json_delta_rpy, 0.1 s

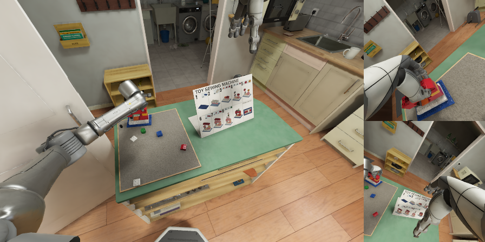R 585 -144 590, 0 0 -100, 99 16 0, 104, tips 9 -10 133, 25 112 135, 6 113 135, -11 113 131. L 789 275 132, 0 -1 -100, -98 -18 0, 26, tips 15 -29 134, 26 -70 135, 7 -71 135, -11 -47 60. Base. Camera 136 4 736, 67 3 -74, 4 -100 0

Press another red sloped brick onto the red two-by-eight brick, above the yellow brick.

{"left": {"grip": 0.10}}
